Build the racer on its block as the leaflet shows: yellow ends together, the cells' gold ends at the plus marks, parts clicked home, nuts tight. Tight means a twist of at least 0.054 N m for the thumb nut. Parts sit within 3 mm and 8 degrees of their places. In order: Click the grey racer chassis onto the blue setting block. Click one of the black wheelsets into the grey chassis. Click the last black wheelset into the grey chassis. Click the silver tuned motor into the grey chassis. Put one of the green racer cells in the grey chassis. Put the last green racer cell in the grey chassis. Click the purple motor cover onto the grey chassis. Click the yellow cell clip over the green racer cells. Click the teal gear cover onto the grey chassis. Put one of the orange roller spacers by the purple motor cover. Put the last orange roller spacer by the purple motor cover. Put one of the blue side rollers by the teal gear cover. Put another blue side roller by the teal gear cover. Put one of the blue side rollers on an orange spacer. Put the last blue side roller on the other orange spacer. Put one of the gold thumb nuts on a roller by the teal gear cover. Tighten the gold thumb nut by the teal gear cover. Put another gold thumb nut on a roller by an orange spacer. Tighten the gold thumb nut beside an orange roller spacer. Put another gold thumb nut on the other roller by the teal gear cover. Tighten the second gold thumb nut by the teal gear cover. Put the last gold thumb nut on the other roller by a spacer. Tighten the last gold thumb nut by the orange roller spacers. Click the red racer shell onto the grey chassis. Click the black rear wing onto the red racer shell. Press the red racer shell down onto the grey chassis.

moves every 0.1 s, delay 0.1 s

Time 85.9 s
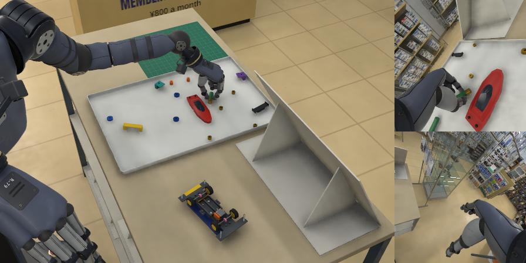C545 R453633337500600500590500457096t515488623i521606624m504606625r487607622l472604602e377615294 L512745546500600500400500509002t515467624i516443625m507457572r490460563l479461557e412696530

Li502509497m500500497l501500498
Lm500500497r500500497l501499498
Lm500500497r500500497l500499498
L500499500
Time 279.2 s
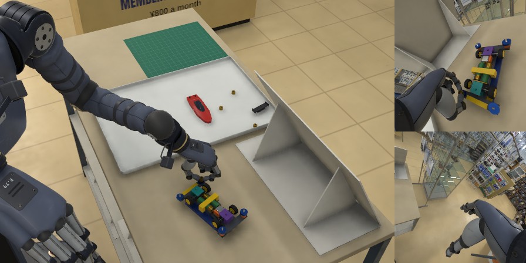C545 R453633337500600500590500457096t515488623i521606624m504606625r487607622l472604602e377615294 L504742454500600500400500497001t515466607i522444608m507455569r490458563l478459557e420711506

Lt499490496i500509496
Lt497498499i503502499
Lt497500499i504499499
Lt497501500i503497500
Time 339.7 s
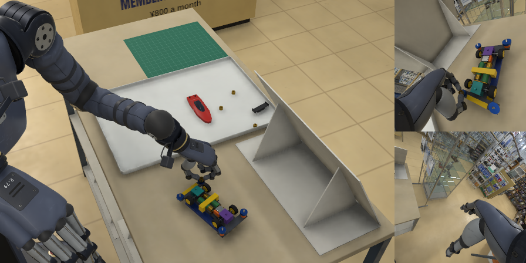C545 R453633337500600500590500457096t515488623i521606624m504606625r487607622l472604602e377615294 L504742454500600500400500497001t518466605i518443608m506457572r490460563l479461557e420711506

Lt501493497i502508496m500500497r500500497
Lm500500497r500500497l501499498
Lm500500497l500500498
Lm500500497r500500497l500500498
Lm500500497l500500498
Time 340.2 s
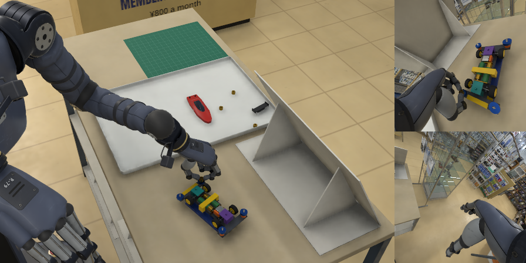C545 R453633337500600500590500457096t515488623i521606624m504606625r487607622l472604602e377615294 L504742454500600500400500497001t518465606i519443608m506457568r490460561l479460555e420711506

L500500500
Lm500500497r500499498l500499498
hold
hold
Lm500499498r499499498l500499499
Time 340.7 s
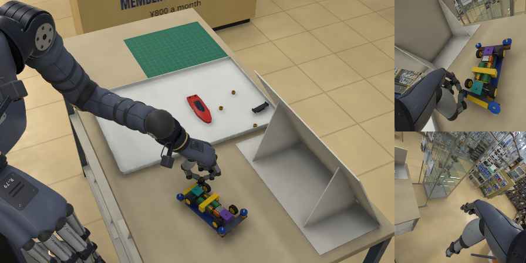C545 R453633337500600500590500457096t515488623i521606624m504606625r487607622l472604602e377615294 L504742454500600500400500497001t518465606i520443608m506456563r490459557l478459552e420711506

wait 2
L500500500500503500500r500498499l500499499
L500500500500509500500
L500500500500514500500
L499500500500516500500
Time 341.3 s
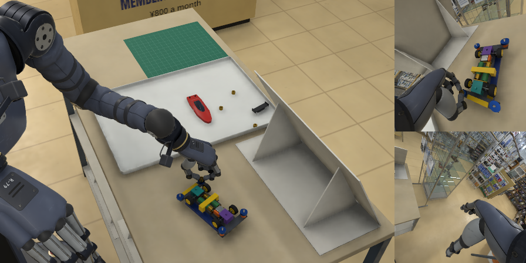C545 R453633337500600500590500457096t515488623i521606624m504606625r487607622l472604602e377615294 L504742454500600500400500505001t518465606i520443608m506455563r490457556l478458551e421709510

L499500500500516500500
L499500499500516500500
L500500499499515500500
L500500500499515500500
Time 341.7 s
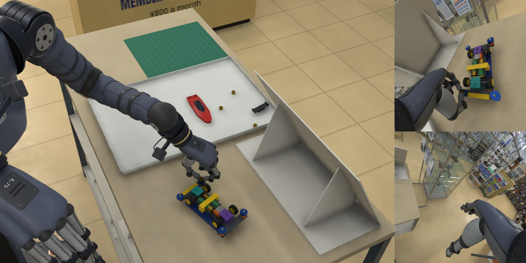C545 R453633337500600500590500457096t515488623i521606624m504606625r487607622l472604602e377615294 L504741454500600501404500529001t519465605i519443608m506455563r490457556l478458551e423704518

L499500500500516500500
L499500500500514500500
L500500500500509500500
L500500500500506500500
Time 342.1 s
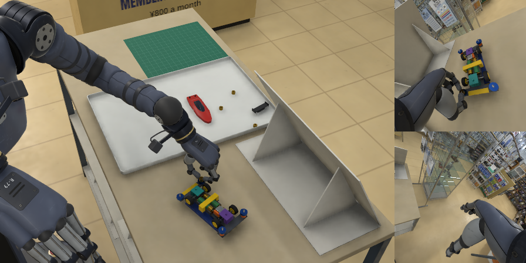C545 R453633337500600500590500457096t515488623i521606624m504606625r487607622l472604602e377615294 L504741454500600500412500548001t519465605i519442609m506455563r490457556l478458551e427699523

L500500500500505500500
L500501499500505500500
L500500499500506500500
L500500500500506500500
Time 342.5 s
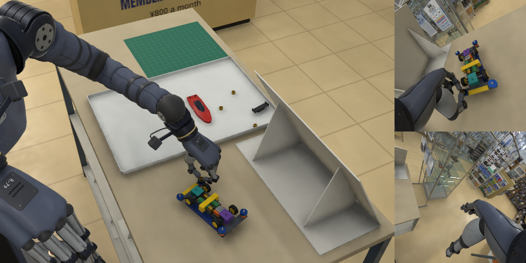C545 R453633337500600500590500457096t515488623i521606624m504606625r487607622l472604602e377615294 L504741454500600500416500554001t519465605i519442609m506455563r490457556l478458551e428697525

L500500500500505500500
L500500500500505500500t498494498i501509495
L500500500500508500500
L500500500500512500500
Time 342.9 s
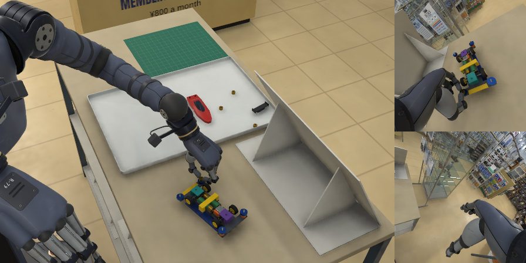C545 R453633337500600500590500457096t515488623i521606624m504606625r487607622l472604602e377615294 L504741454500600500421500561001t519465605i519442609m506455563r490457556l478458551e430694527

L500500500500514500500
L500500500500515500500
L500500500500516500500
L500500500500516500500
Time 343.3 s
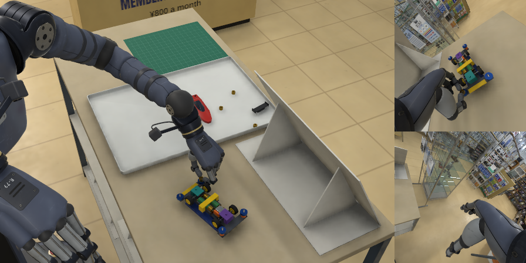C545 R453633337500600500590500457096t515488623i521606624m504606625r487607622l472604602e377615294 L505741454500600500435500576000t518464606i519443609m506455563r490457556l478458551e435689530

L499500500500512500500
L499500500500496500500
hold
hold
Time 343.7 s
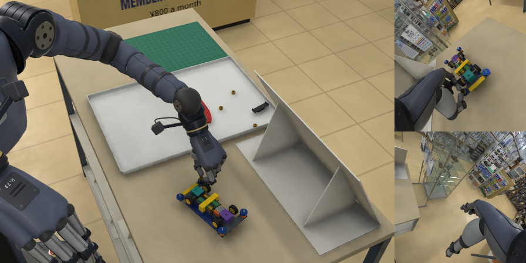C545 R453633337500600500590500457096t515488623i521606624m504606625r487607622l472604602e377615294 L505741454500600500442500581000t518464606i519443608m506455563r490457556l478458551e436688530

hold
hold
L500500500t500497499i501505497 B500500500
Lt500499500i500501500
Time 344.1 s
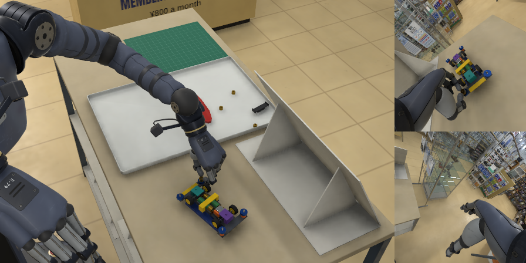C545 R453633337500600500590500457096t515488623i521606624m504606625r487607622l472604602e377615294 L505741454500600500440500580000t517464606i519443608m506455563r490457556l478458551e436688530

Lt500501500i500499500
Lt500503500i500497500
Lt500505500i500496500
Lt500502500
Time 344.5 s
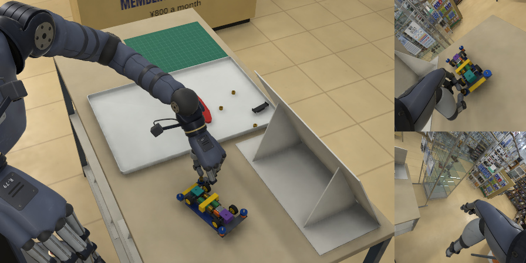C545 R453633337500600500591500457096t515488623i521606624m504606625r487607622l472604602e377615294 L505741454500600501439500580002t517466606i519442608m506455563r490457556l478458551e436688530

Li500497500
hold
Li499498500
hold
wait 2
